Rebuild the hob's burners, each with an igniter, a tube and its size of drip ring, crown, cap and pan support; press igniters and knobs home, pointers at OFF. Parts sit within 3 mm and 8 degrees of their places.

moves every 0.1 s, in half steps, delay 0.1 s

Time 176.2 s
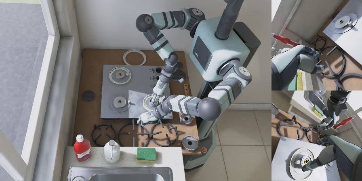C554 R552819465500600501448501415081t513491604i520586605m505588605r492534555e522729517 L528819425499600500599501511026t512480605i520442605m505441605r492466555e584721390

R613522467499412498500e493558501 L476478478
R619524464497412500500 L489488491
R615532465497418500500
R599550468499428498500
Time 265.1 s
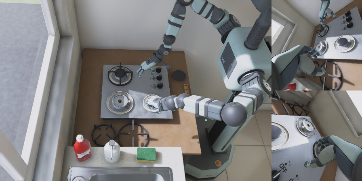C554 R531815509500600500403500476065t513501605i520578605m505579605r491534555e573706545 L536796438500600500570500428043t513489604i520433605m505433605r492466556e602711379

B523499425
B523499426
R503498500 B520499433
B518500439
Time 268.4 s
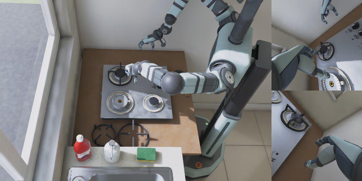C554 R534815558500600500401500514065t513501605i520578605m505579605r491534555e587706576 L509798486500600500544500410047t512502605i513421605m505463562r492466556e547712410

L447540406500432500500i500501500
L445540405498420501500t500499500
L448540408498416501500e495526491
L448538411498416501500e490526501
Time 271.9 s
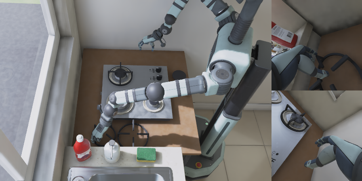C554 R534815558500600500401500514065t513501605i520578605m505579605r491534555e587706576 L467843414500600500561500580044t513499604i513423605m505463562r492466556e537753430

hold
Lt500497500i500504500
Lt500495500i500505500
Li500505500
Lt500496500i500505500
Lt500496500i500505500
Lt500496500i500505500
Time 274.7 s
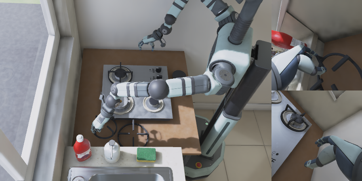C554 R534815557500600500401500514065t513501605i520578605m505579605r491534555e588706576 L468822420500600500572500570028t513488605i513432605m505462553r492465548e538736421

L550480605502564499500t501478495r500499499
L557492604500564497500
L568496602500562497500
L580496597502558499500e508486485
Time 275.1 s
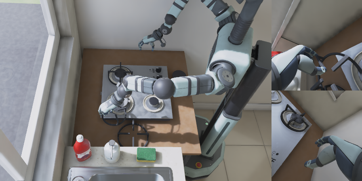C554 R534815558500600500401500514065t513501605i520578605m505579605r491534555e588706576 L478818441500600500595500530028t513488605i513432605m505462552r492464547e541725415

L596496594502546499500
L604494585502522499500
L613494577502508499500
L620496564
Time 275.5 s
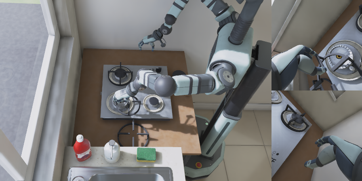C554 R534815557500600500401500514065t513501605i520578605m505579605r491534555e587706576 L498817460500600500600500504028t513488604i513432605m505462552r492464547e542721415

L623496553
L622498538
L604500524
L580506514
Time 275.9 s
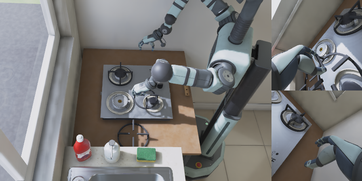C554 R534815558500600500401500514065t513501605i520578605m505579605r491534555e587706576 L523817471500600500600500503028t513488604i513432605m505462552r492464547e539718431

L551510507
L523512502e503502537
L506510500e501498517
L502504499e500500500
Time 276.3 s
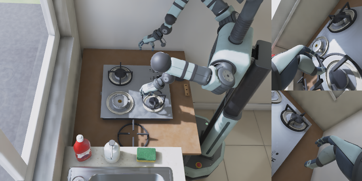C554 R534815558500600500401500514065t513501605i520578605m505579605r491534555e587706576 L532820472500600500600500503028t513488604i513432605m505462552r492464547e539719444

L503500497500500497500e502502496
Le502500493
L503498500
L503498500
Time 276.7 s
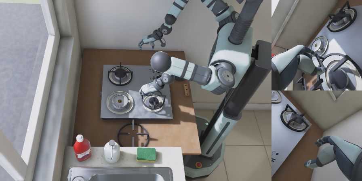C554 R534815558500600500401500514065t513501605i520578605m505579605r491534555e587706576 L532821472501600500600499503028t513488605i513432605m505462552r492464547e539719445

hold
L504500499
L507508496
L508516494500500497500
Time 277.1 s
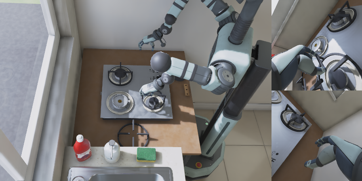C554 R534815558500600500401500514065t513501605i520578605m505579605r491534555e588706576 L532821472501600500600499503028t513488604i513432605m505462552r492464547e539719445

L506520495
L506518498
L504514499
L503508500
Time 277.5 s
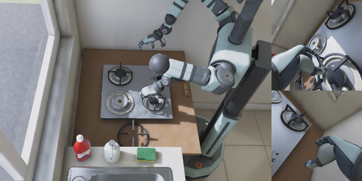C554 R534815558500600500401500514065t513501605i520578605m505579605r491534555e588706576 L533826471502600500600498503028t513488605i513432605m505462552r492464547e538723445

hold
hold
hold
hold
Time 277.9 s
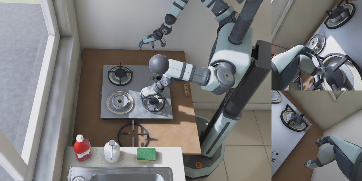C554 R534815558500600500401500514065t513501605i520578605m505579605r491534555e587706576 L533827472502600500600498503028t513488604i513432605m505462552r492464547e537724446

hold
Lt500478495
hold
L502498499
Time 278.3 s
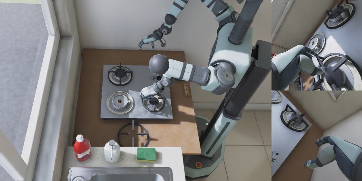C554 R534815558500600500401500514065t513501605i520578605m505579605r491534555e587706576 L533827472502600500600498503028t512488604i513432605m505462552r492464547e538724445

hold
hold
L504498499
hold
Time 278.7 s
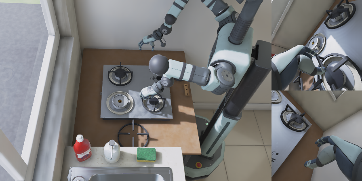C554 R534815558500600500401500514065t513501605i520578605m505579605r491534555e587706576 L533827471502600500600498503028t511488604i513432605m505462552r492464547e537724445

hold
L503502500
L506506500500498500500
L506508500
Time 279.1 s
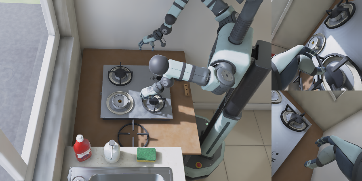C554 R534815558500600500401500514065t513501605i520578605m505579605r491534555e587706576 L533828471502600500600498503028t511488604i513432605m505462552r492464547e537725445

L503506500
L503506500
L504506499
L504508499
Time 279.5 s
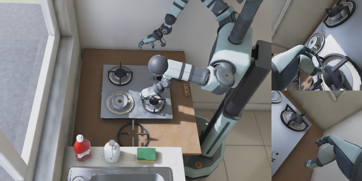C554 R534815558500600500401500514065t513501605i520578605m505579605r491534555e587706576 L533830471502600500600498504028t511488604i513432605m505462552r492464547e537727447

L503508500
L503504500
Lt502478495
hold
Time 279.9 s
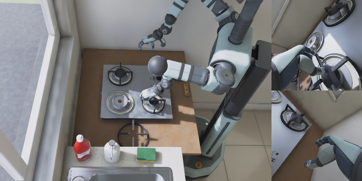C554 R534815558500600500401500514065t513501605i520578605m505579605r491534555e587706576 L533831471502600500600498504028t511488604i513432605m505462552r492464547e537728447

hold
L502500499t501489499i501512499
L502502499t499500500i500501500
Lt500501500i500499500
Li500499500
L503498500t500500499i500499500
L503492500t500501500i500499500
